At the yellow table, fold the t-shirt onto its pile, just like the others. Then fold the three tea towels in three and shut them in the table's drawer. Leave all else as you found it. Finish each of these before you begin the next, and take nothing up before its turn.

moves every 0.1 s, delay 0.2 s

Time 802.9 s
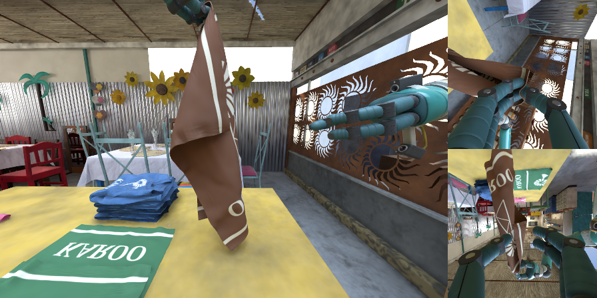C510 R542501313403524506493500400034t500474646i512525647m488525646e630466245 L488447329558540571516409539000t500503646i512495647m488495648e387440258 E500510

hold
hold
L500500500
hold
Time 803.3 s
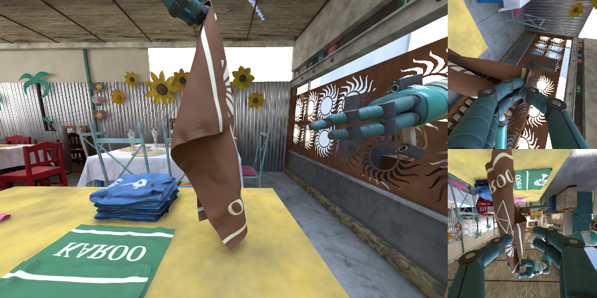C510 R542501313403524506493500400034t500474646i512525647m488525646e630466245 L488447329561536571512408537000t500503646i512495647m488495648e386441258 E500510

hold
hold
hold
hold
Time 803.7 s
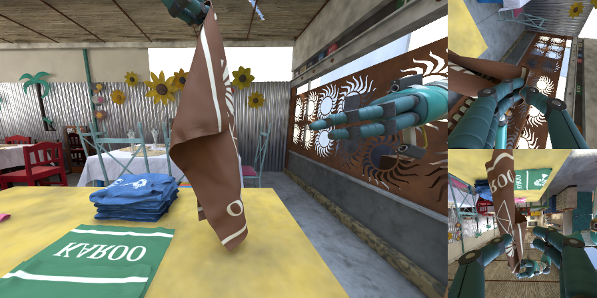C510 R542501313403524506493500400034t500474646i512525647m488525646e630466245 L488447329561536571512408537000t500503646i512495647m488495648e386441258 E500510

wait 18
Le501491495
Le502483490
Le502479487
L500500500e504479488
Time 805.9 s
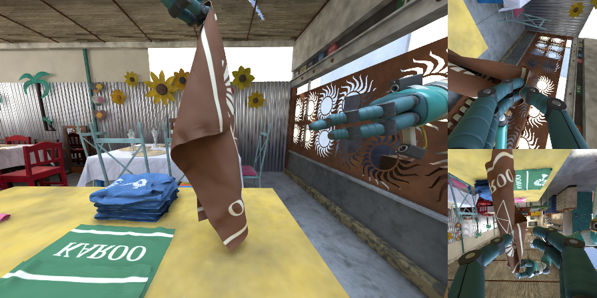C510 R542501313403524506493500400034t500474646i512525647m488525646e630466245 L488447329561536571512408537000t500503646i512495647m488495648e386438256 E500510

Le505479488
Le505479487
Le507480488
Le509481490
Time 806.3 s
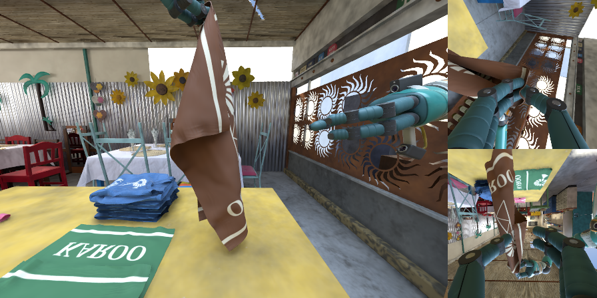C510 R542501313403524506493500400034t500474646i512525647m488525646e630466245 L488447329561536571512408536000t500503646i512495647m488495648e388428250 E500510

L500499500e508479488
Le509480489
Re500499499 Le511480487
L499500500e514479487
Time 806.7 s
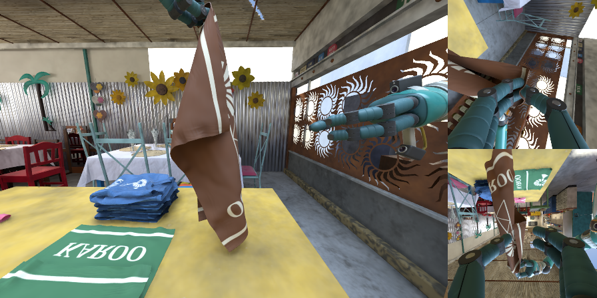C510 R542502313403524506493500400034t500474646i512525647m488525646e630467245 L488448329561536571512408537000t500503646i512495647m488495648e392420245 E500510

Le514481488
L500498500500499500500e514482488
Le514483489
Le513485490
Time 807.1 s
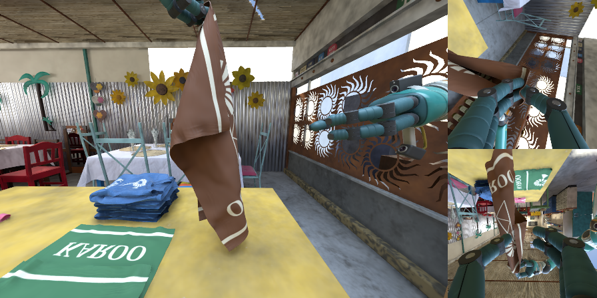C510 R542501313403524506493500400034t500474646i512525647m488525646e630466245 L488447329561536571512408537000t500503646i512495647m488495648e397411240 E500510

Le512488492
Le510491494
Le508492494
hold
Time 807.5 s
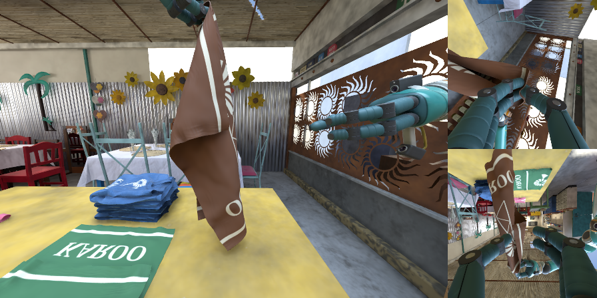C510 R542501313403524506493500400034t500474646i512525647m488525646e630466245 L488447329560536571512408537000t500503646i512495647m488495648e403406237 E500510

Le506495497
hold
Le505496497
hold
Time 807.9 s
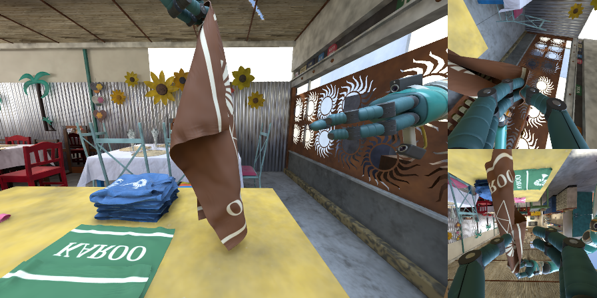C510 R542501313403524506493500400034t500474646i512525647m488525646e630466245 L488447329560536571512408537000t500503646i512495647m488495648e405404235 E500510

R499499500 L499500500500501500500
R497499500
R495499501500499500500 L499500500500502500500
R494499502 L500500500500504500500
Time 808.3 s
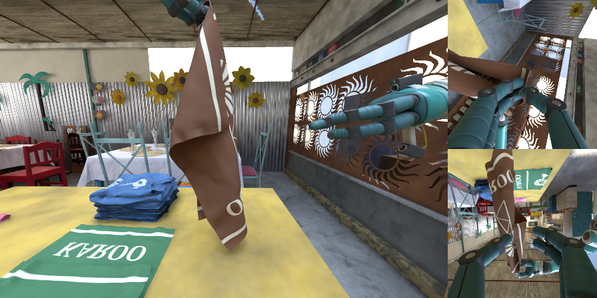C510 R542501313403524507493500400034t500474646i512525647m488525646e630466245 L488447329561536571512408537000t500503646i512495647m488495648e406403235 E500510

R492498503500498500500 L500500501500505500500
R490497503500498500500 L500500500500506500500
R488497503500498500500 L500500500500506500500
R487497503500497500500 L499500501500507500500e491508506
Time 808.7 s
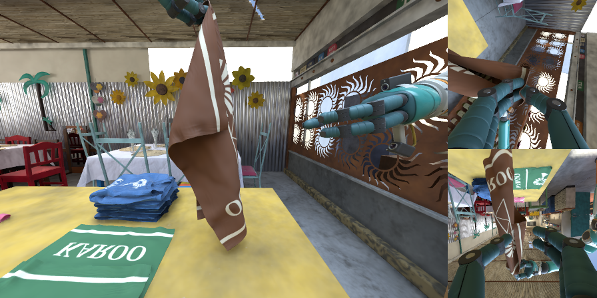C510 R538500314403524504496500400034t500474646i512525647m488525646e628467248 L488447329566537566515408536000t500503646i512495647m488495648e404404235 E500510

R485497504500497500500 L499500501500508500500
R485497504500497500500 L499500501500508499500
R485497504500497500500 L500499500500509499500
R486496504500497500500 L500500501500509500500
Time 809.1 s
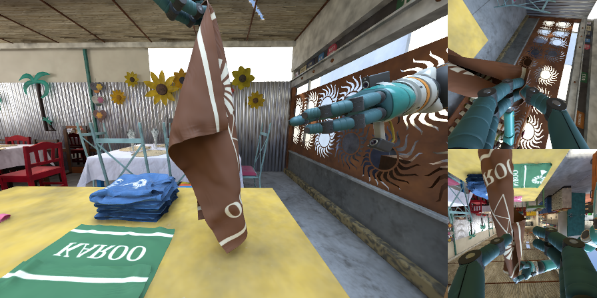C510 R532499316403524500500500400034t500474646i512525647m488525646e625468253 L488447329573536558519408534000t500503646i512495647m488495648e401408238 E500510

R485496504500497500500 L500500501500508500500
R485497504500497500500 L500500501500508500500
R486497504500497500500 L500500500500508500500
R485497503500497500500 L499500500500508500500e493511509
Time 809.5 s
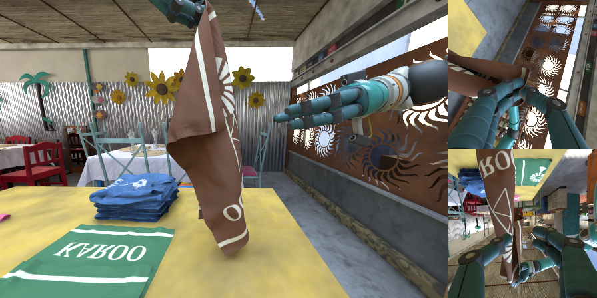C510 R526498317403525495505500400034t500474646i512525647m488525646e621468258 L488447329579536549523408531000t500503646i512495647m488495648e399411242 E500510

R485497503500497500500 L499500501500508499500
R485497504500497500500 L499500501500508499500
R486497504 L500500501500508500500
R488497503500498501500 L500500500500507500500
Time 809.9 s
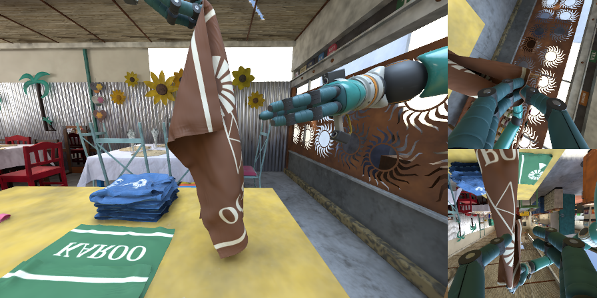C510 R519496319404525490510500401034t500474646i512525647m488525646e617469264 L488447329585536539526408528000t500503646i512495647m488495648e397416246 E500510

R490497502500498501500 L500500500500506500500
R491498502500498500500 L500499501500505500500
R493498502 L500500501500504500500
R495499502500499500500 L501500500500503500500
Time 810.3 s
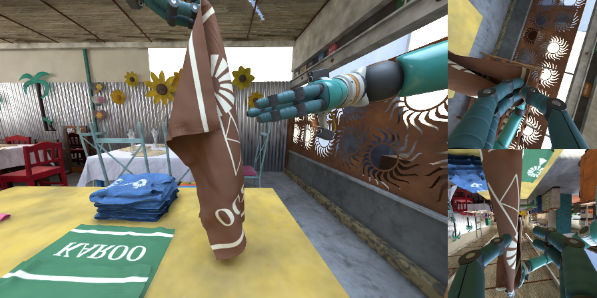C510 R514495320404524487513500401034t500474646i512525647m488525646e613469267 L488447329588536530529408526000t500503646i512495647m488495648e397418249 E500510

R497499501 L501500499500502500500
L500500500
hold
R500500500
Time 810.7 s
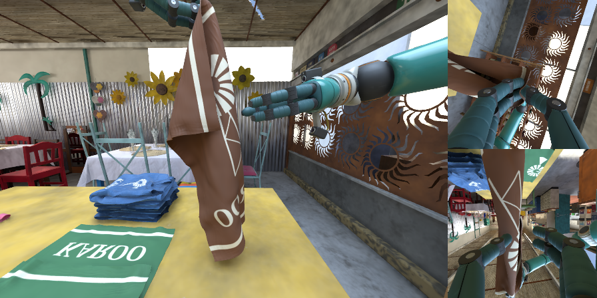C510 R513495320404524487514500401034t500474646i512525647m488525646e612469268 L488447329589536528530408525000t500503646i512495647m488495648e397418250 E500510

hold
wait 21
R499500499t500505500i500495500m500495500
R498501497
R498502495t500505500i500495500
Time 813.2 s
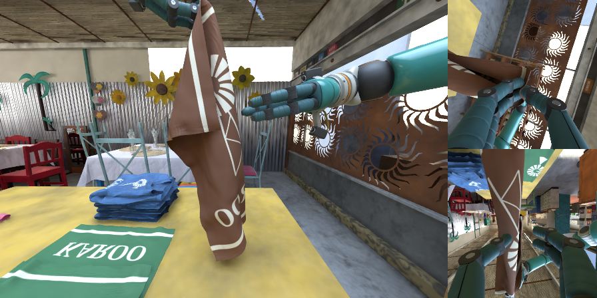C510 R513495320404524487514500401032t500475646i512524647m488524646e612469268 L488447329589536528530408525000t500503646i512495647m488495648e397418250 E500510

R497502493i500498500
R496502493t500509497i500493498m500493498
R495502493t500503499i500498499m500498499
R494502493t500507498i500494499m500494499
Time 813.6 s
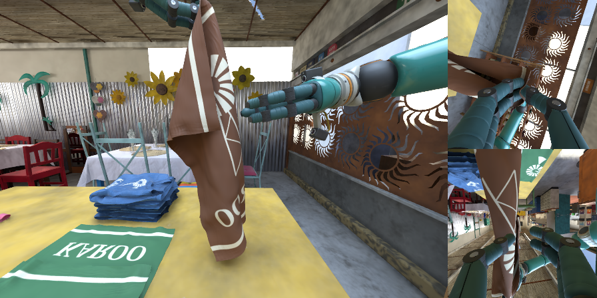C510 R512495318404524487514500401020t500482645i512519646m488519646e613469267 L488447329589536528530408525000t500503646i512495647m488495648e397418250 E500510

R494503494t500497501i500501501m500501501
R493503496i500502501e498497502
R492503497e496497503
R491502498t500498501e496500503
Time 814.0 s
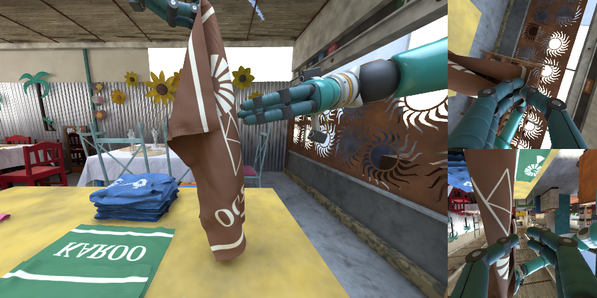C510 R508497315404524487514500401017t500482645i512517646m488517646e613469267 L488447329589536528530408525000t500503646i512495647m488495648e397418250 E500510

R491502499
R491503501
R492502503
R493501504
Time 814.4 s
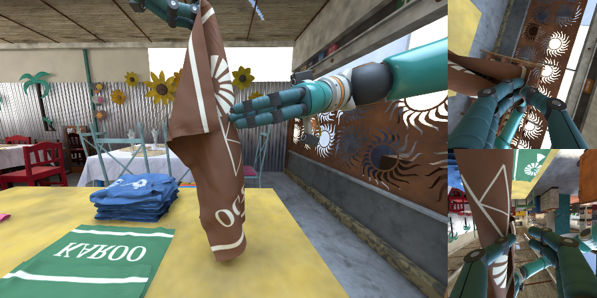C510 R504498315404524486514500401019t500481645i512518646m488517646e611470269 L488447329589536528530408525000t500503646i512495647m488495648e397418250 E500510

R494501505
R496501505
R498501504
R499500502
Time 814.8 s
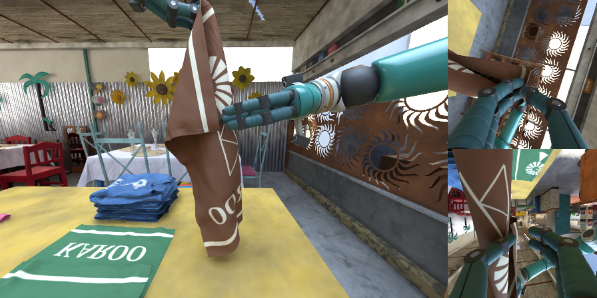C510 R502498317404524486514500401019t500481645i512518646m488517646e609470271 L488447329589536528530408525000t500503646i512495647m488495648e397418250 E500510

hold
hold
hold
hold
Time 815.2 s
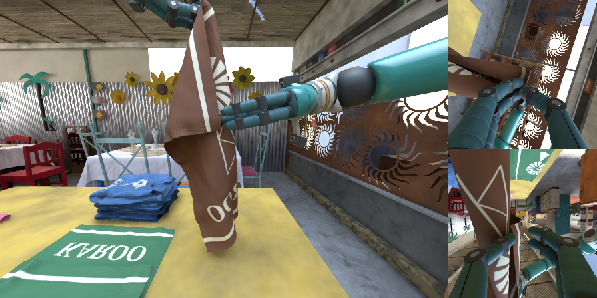C510 R502498317404524487514500401019t500481645i512518646m488517646e608471271 L488447329589536528530408525000t500503646i512495647m488495648e397418250 E500510

hold
hold
hold
hold
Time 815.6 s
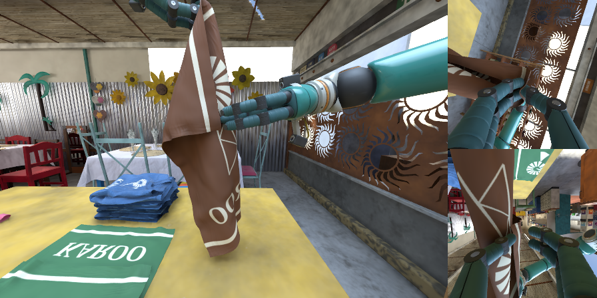C510 R502498317404524487514500401019t500481645i512518646m488517646e608471271 L488447329589536528530408525000t500503646i512495647m488495648e397418250 E500510

hold
hold
hold
hold
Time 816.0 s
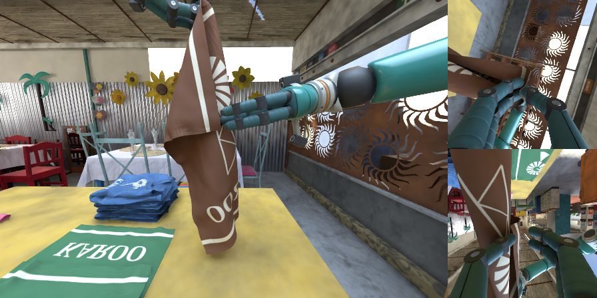C510 R502498317404524487514500401019t500481645i512518646m488517646e608471271 L488447329589536528530408525000t500503646i512495647m488495648e397418250 E500510

hold
hold
hold
hold
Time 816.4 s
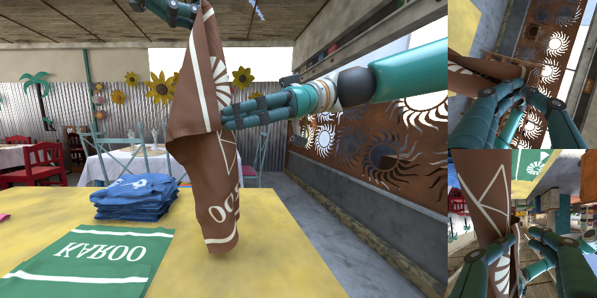C510 R502498317404524487514500401019t500481645i512518646m488517646e608471271 L488447329589536528530408525000t500503646i512495647m488495648e397418250 E500510

hold
hold
hold
hold
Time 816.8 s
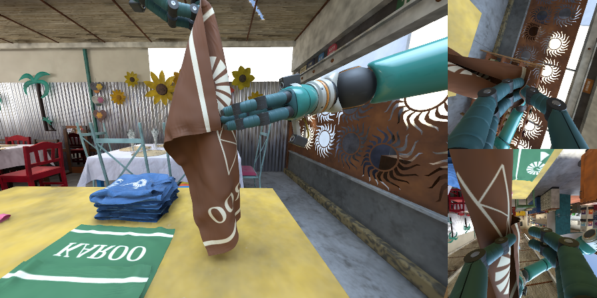C510 R502498317404524487514500401019t500481645i512518646m488517646e608471271 L488447329589536528530408525000t500503646i512495647m488495648e397418250 E500510

hold
hold
hold
hold
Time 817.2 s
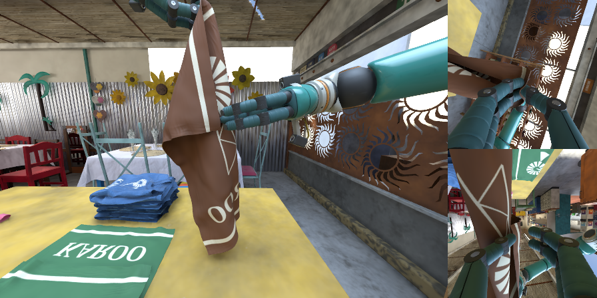C510 R502498317404524487514500401019t500481645i512518646m488517646e608471271 L488447329589536528530408525000t500503646i512495647m488495648e397418250 E500510

hold
hold
hold
hold
hold
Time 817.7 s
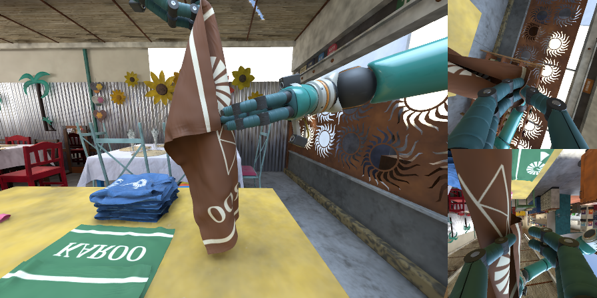C510 R502498317404524487514500401019t500481645i512518646m488517646e608471271 L488447329589536528530408525000t500503646i512495647m488495648e397418250 E500510

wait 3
R500500501
R500500503
R500500505
R500499506
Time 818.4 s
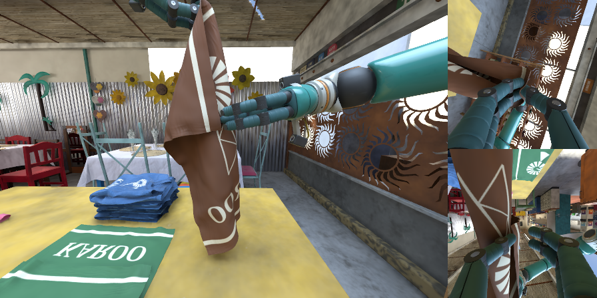C510 R502498317404524487514500401019t500481645i512518646m488517646e608471272 L488447329589536528530408525000t500503646i512495647m488495648e397418250 E500510

R500499507
R500499507
R500499507
R500499507
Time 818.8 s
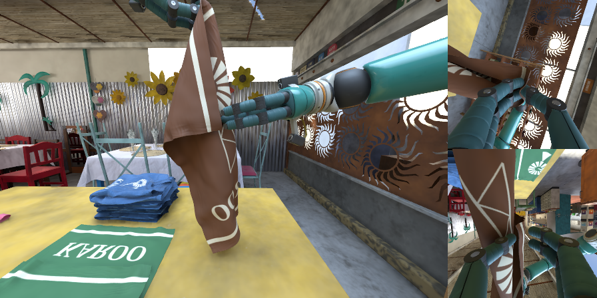C510 R502498321404524487514500401019t500481645i512518646m488517646e606471273 L488447329589536528530408525000t500503646i512495647m488495648e397418250 E500510

R500500505
R500500504
hold
hold
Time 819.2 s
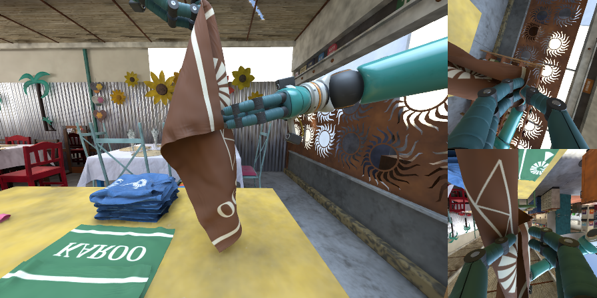C510 R502498323404524487514500401019t500481645i512518646m488517646e605471274 L488447329589536528530408525000t500503646i512495647m488495648e397418250 E500510

hold
hold
hold
hold
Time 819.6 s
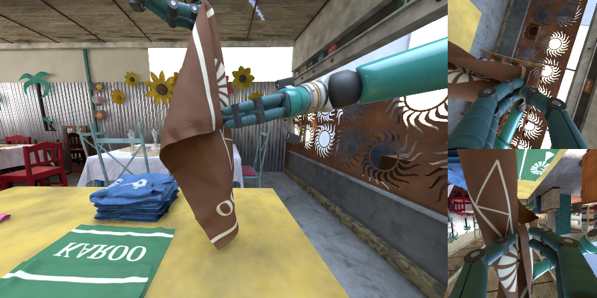C510 R502498323404524487514500401019t500481645i512518646m488517646e605471274 L488447329589536528530408525000t500503646i512495647m488495648e397418250 E500510

hold
hold
hold
hold
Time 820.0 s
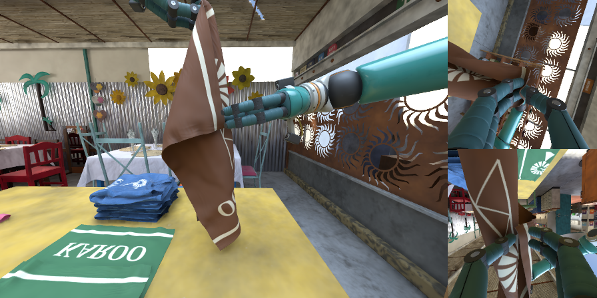C510 R502498323404524487514500401019t500481645i512518646m488517646e605471274 L488447329589536528530408525000t500503646i512495647m488495648e397418250 E500510

hold
hold
hold
hold
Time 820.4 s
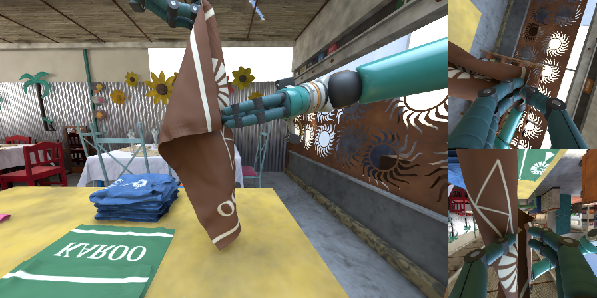C510 R502498323404524487514500401019t500481645i512518646m488517646e605471274 L488447329589536528530408525000t500503646i512495647m488495648e397418250 E500510

hold
hold
hold
hold
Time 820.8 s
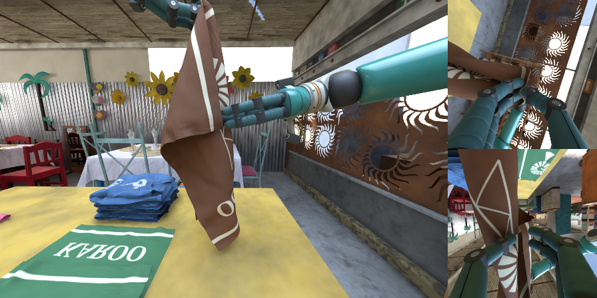C510 R502498323404524487514500401019t500481645i512518646m488517646e605471274 L488447329589536528530408525000t500503646i512495647m488495648e397418250 E500510

hold
hold
hold
hold
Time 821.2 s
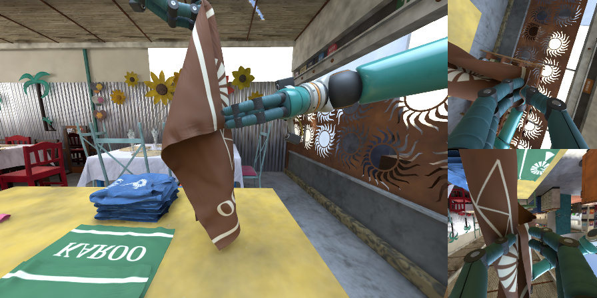C510 R502498323404524487514500401019t500481645i512518646m488517646e605471274 L488447329589536528530408525000t500503646i512495647m488495648e397418250 E500510

hold
hold
hold
hold
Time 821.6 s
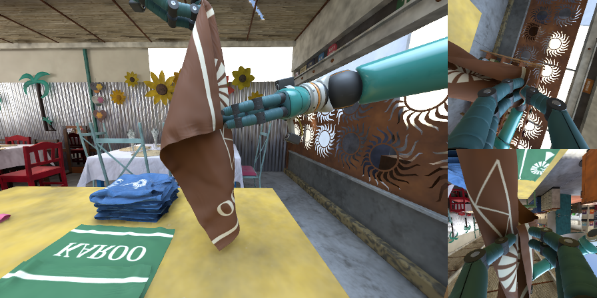C510 R502498323404524487514500401019t500481645i512518646m488517646e605471274 L488447329589536528530408525000t500503646i512495647m488495648e397418250 E500510

hold
hold
hold
hold
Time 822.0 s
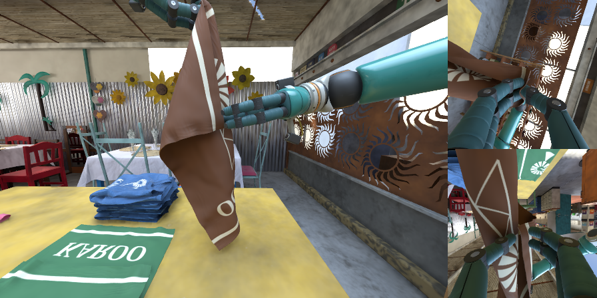C510 R502498323404524487514500401019t500481645i512518646m488517646e605471274 L488447329589536528530408525000t500503646i512495647m488495648e397418250 E500510

hold
hold
hold
hold
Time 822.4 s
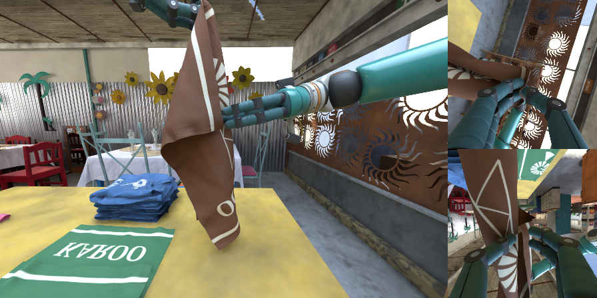C510 R502498323404524487514500401019t500481645i512518646m488517646e605471274 L488447329589536528530408525000t500503646i512495647m488495648e397418250 E500510

hold
hold
hold
hold
hold
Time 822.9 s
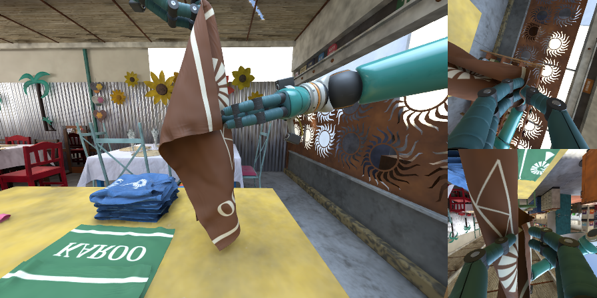C510 R502498323404524487514500401019t500481645i512518646m488517646e605471274 L488447329589536528530408525000t500503646i512495647m488495648e397418250 E500510

hold
hold
hold
hold
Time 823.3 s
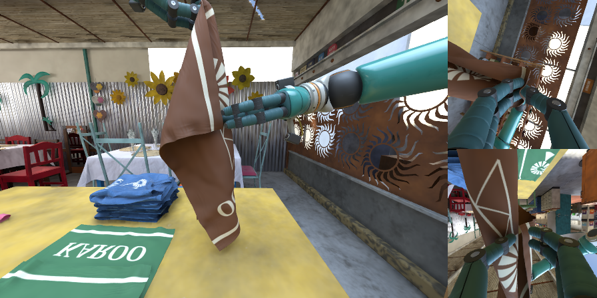C510 R502498323404524487514500401019t500481645i512518646m488517646e605471274 L488447329589536528530408525000t500503646i512495647m488495648e397418250 E500510

hold
hold
hold
hold
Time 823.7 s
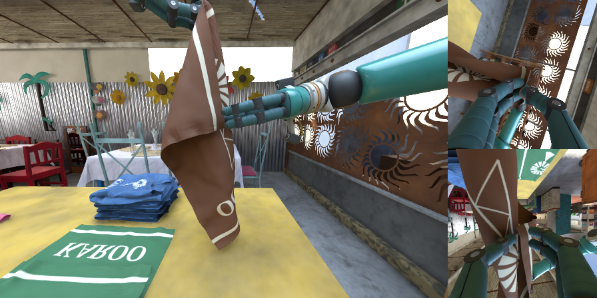C510 R502498323404524487514500401019t500481645i512518646m488517646e605471274 L488447329589536528530408525000t500503646i512495647m488495648e397418250 E500510

R499500500500499500500t500497500i500503500m500504500
R499500499500498500500
R498500499500497500500
R498500499500497500500
R498500499500497500500
R497500499500496500500
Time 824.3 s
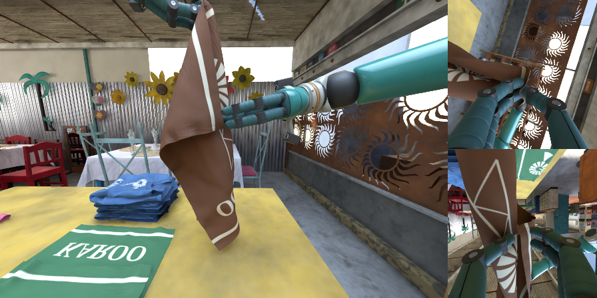C510 R502498323404524483517500401025t500478645i512520646m488521646e603472275 L488447329589536528530408525000t500503646i512495647m488495648e397418250 E500510

R497500498500496500500
R497500498500496500500
R498500498500496500500
R498500499500496500500
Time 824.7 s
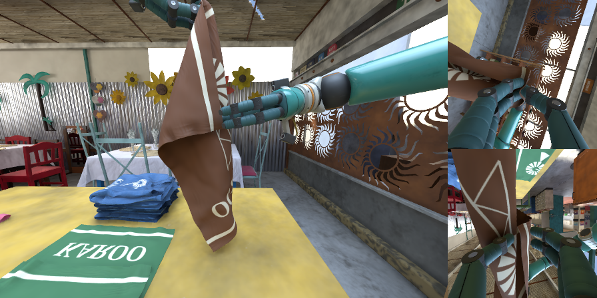C510 R501498322405524478522500403025t500478645i512521646m488521646e601472277 L488447329589536528530408525000t500503646i512495647m488495648e397418250 E500510

R498500499
R498500499500498500500
hold
hold
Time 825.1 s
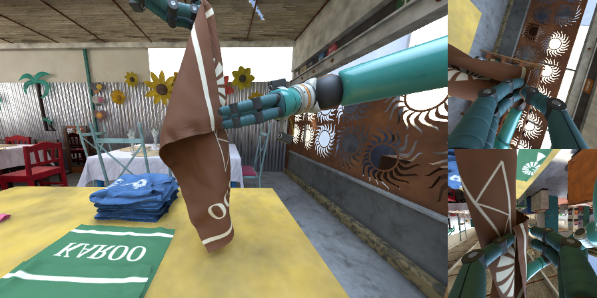C510 R500498321407524473527500404026t500478645i512521646m488521646e599472278 L488447329589536528530408525000t500503646i512495647m488495648e397418250 E500510

hold
hold
hold
hold
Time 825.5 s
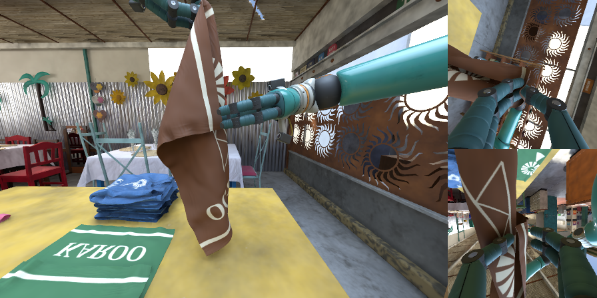C510 R500498321407524473528500404026t500478645i512521646m488521646e598473278 L488447329589536528530408525000t500503646i512495647m488495648e397418250 E500510

hold
hold
hold
hold
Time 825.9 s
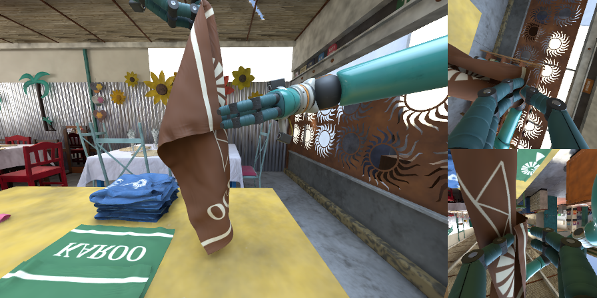C510 R500498321407524473528500404026t500478645i512521646m488521646e598473278 L488447329589536528530408525000t500503646i512495647m488495648e397418250 E500510

hold
hold
hold
hold
hold
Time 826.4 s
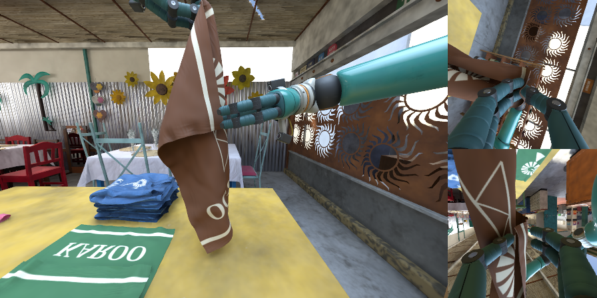C510 R500498321407524473528500404026t500478645i512521646m488521646e599473278 L488447329589536528530408525000t500503646i512495647m488495648e397418250 E500510

hold
hold
hold
hold
hold
